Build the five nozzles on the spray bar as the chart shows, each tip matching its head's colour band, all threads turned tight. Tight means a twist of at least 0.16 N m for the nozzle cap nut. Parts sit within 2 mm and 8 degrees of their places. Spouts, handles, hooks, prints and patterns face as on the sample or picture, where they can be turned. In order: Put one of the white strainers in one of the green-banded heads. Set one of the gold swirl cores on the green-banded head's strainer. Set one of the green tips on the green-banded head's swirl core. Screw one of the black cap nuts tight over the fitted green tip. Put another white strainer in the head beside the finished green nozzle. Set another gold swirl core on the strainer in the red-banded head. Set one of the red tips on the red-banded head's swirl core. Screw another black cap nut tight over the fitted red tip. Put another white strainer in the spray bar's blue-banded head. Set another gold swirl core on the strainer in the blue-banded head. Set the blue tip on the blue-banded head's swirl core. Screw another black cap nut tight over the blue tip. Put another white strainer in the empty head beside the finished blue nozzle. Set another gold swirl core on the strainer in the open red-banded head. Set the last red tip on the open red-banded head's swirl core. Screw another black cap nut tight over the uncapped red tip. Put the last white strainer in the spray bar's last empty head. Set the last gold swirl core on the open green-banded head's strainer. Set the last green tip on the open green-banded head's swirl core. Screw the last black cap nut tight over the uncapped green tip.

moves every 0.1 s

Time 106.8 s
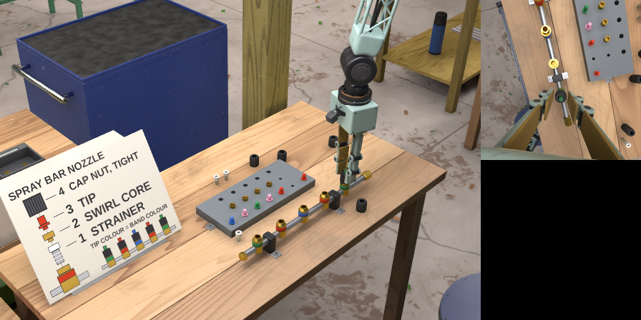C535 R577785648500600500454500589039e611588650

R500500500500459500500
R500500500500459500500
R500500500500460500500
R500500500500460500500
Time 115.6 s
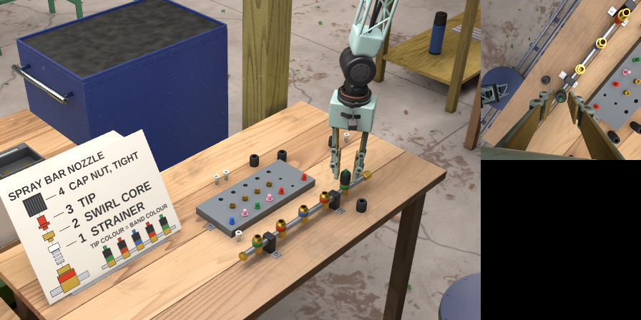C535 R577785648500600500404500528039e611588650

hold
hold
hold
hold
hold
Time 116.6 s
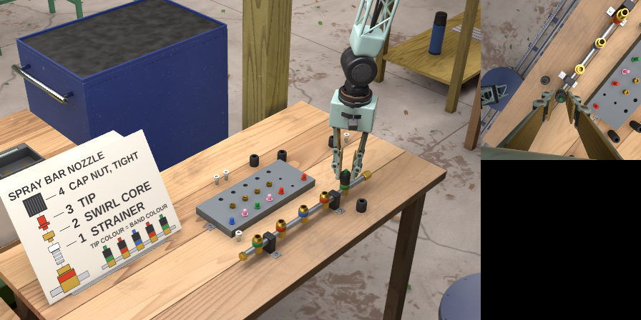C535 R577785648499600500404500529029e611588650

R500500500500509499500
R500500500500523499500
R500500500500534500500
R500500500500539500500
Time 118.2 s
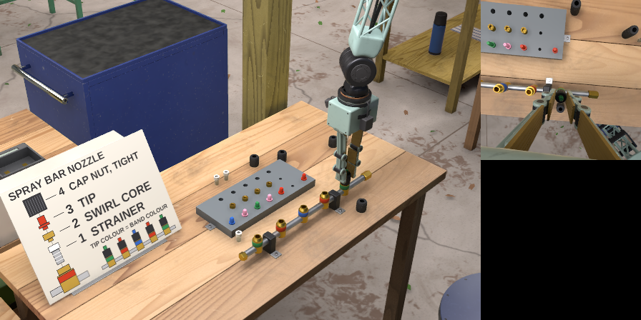C535 R577786648500600500580500560029e611588650

R500500500500540500500
R500500500500541500500
R500500500500541500500
R500500500500540500500
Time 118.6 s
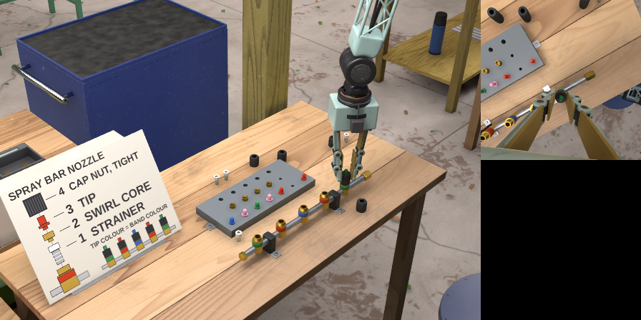C535 R577786648500600500600500503029e611588650

R500500500500540500500
R500500500500541500500
R500500500500541500500
R500500500500538500500
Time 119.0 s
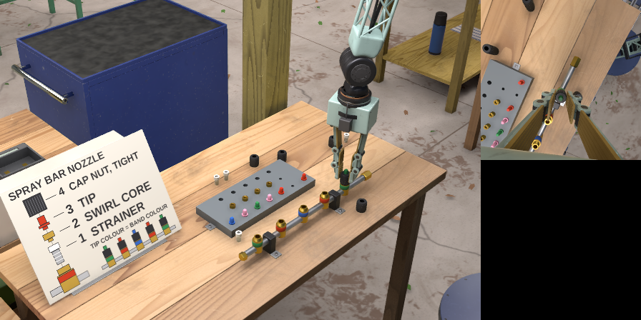C535 R577786648500600500585500447029e611588650

R500500500500534500500
R500500500500524500500
hold
hold
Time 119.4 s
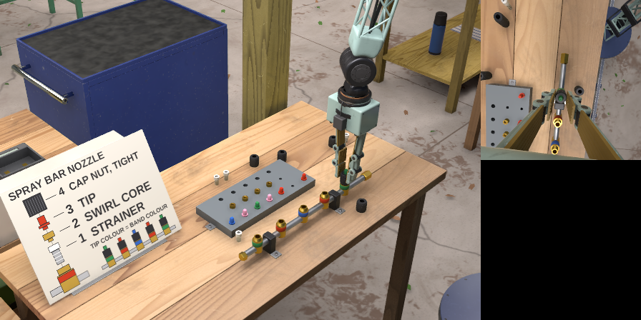C535 R577786648500600500567500426029e611588650

R500500500500501500512
hold
hold
hold
hold
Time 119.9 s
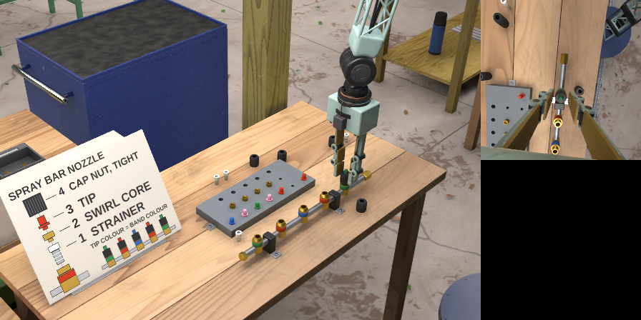C535 R577786648500600500567500425042e611588650

hold
R500491500
R500481501500499500500
R501470503500494500500
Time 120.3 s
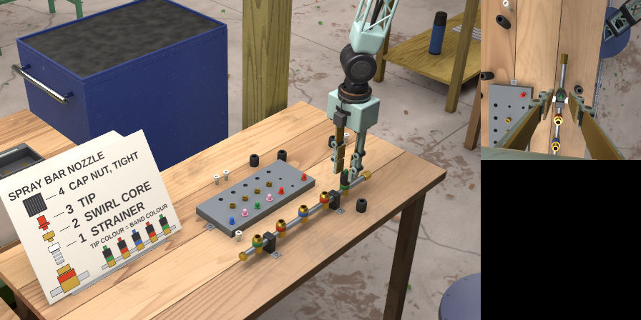C535 R576782648500600500567500426042e613585650

R502467507500488500488
R504477523500482499500
R507490540500478499500
R507502550500476499500
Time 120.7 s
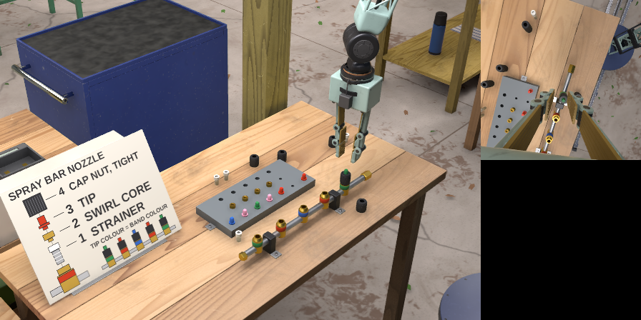C535 R578772657500600499583500444031e621578658

R509506551501476500500
R509508549501476500500
R508510549501476500500
R509511549502476500500
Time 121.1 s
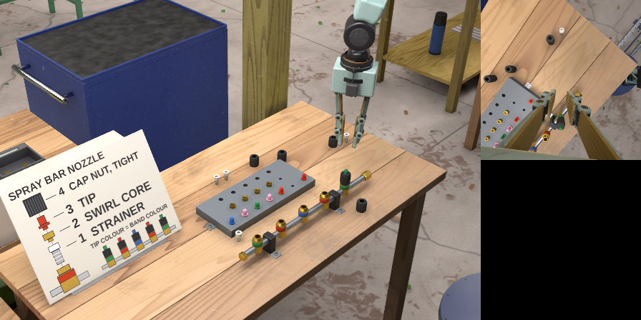C535 R581775679500600498597500477030e620579674

R509512549502476500500
R508513549502476500500
R508514549502477500500
R508516547502477499500
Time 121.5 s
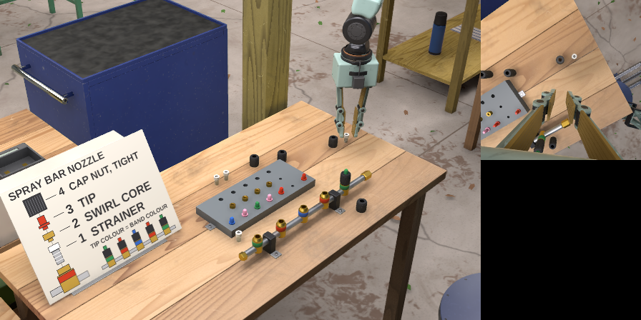C535 R584780699500600498599501513030e619584690

R508516547502476500500
R508518547502476500500
R508520545502477500500
R507520537502478500500
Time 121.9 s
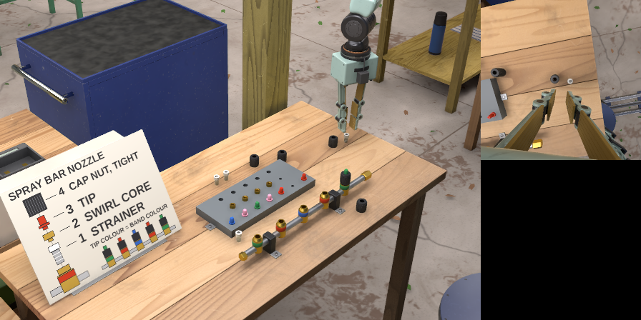C535 R587788719500600498589501546030e619590707

R506519528502480500500
R503515518502485500500
R501513509502490500500
R500507503
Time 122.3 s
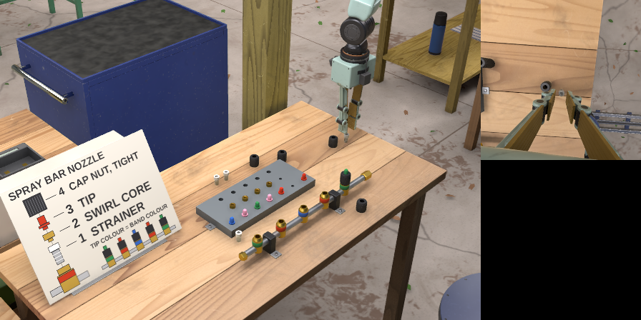C535 R588795728500600499575501566030e617596714

hold
hold
hold
R500505500500500500500
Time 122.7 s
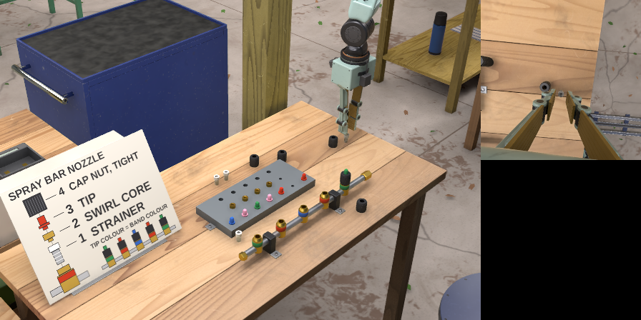C535 R589795728500600500575500566030e616597714

R500510500
R500511500
R500508500
R500506500
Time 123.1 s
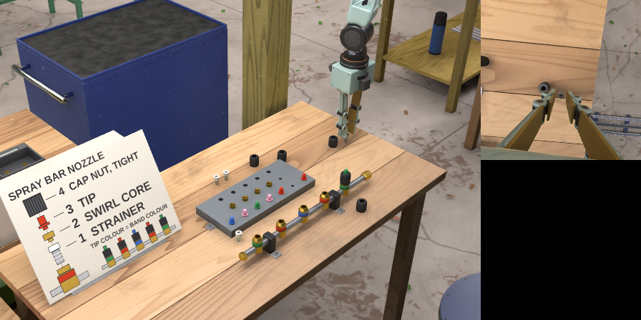C535 R589799728500600500575500566030e614600715

R500505500
hold
hold
R500500500500500500484
hold
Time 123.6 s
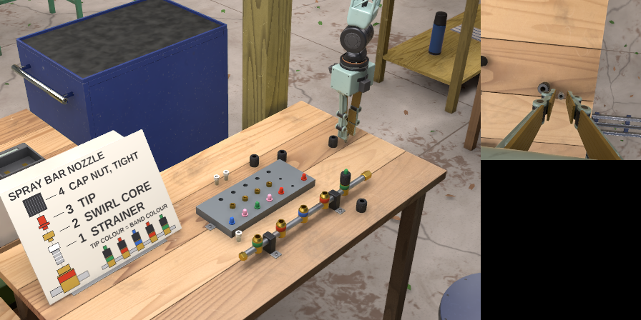C535 R589800728500600500575500566030e613601716

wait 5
R500500500500500500496
hold
hold
hold
hold
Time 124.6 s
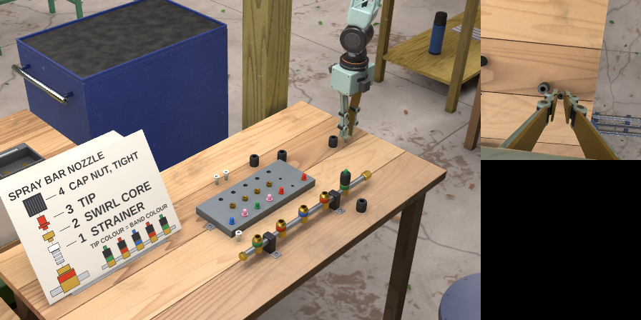C535 R589800728500600500575500566016e613601716

R500493500
R500485498
R498477490
R494474481
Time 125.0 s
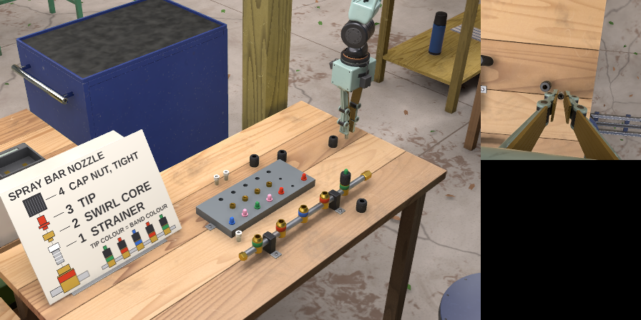C535 R588795726500600500575500566016e616596713

R490474470500499499500
R487476461
R485480455
R485483453499499500500
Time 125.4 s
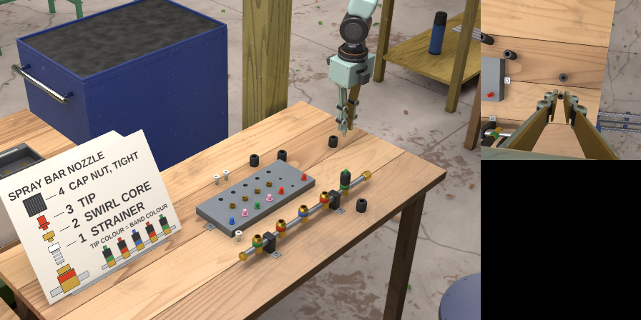C535 R583784711500600501574499567016e618588697

R485486452
R485488452
R485490451498499500500
R485491451
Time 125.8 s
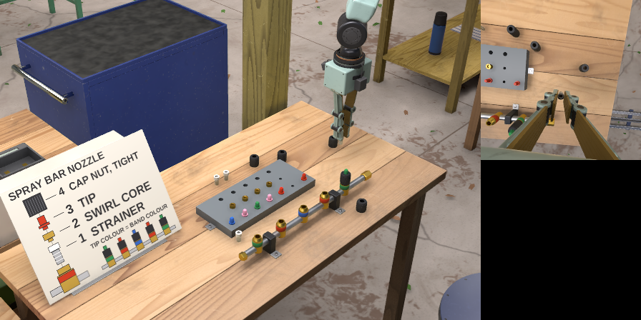C535 R577779690500600502574499568016e617583681

R485492451
R484493451
R484495451498499500500
R484496450
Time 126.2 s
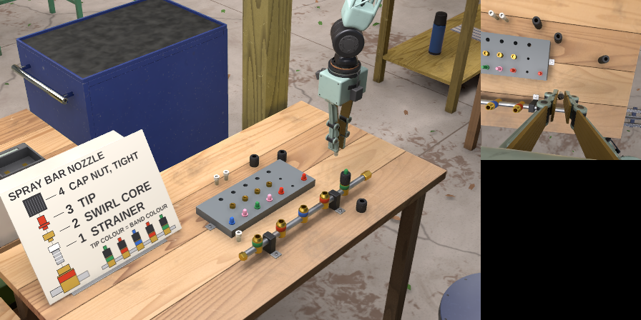C535 R571776669501600502573498568016e616582665

R484498450
R484499450498499501500
R485501451
R485502452
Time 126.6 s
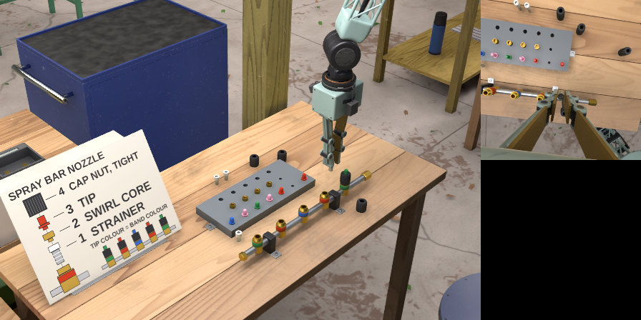C535 R565775648501600502572498569016e615584650

R487505459
R489507468
R494509480498499501500
R496509489
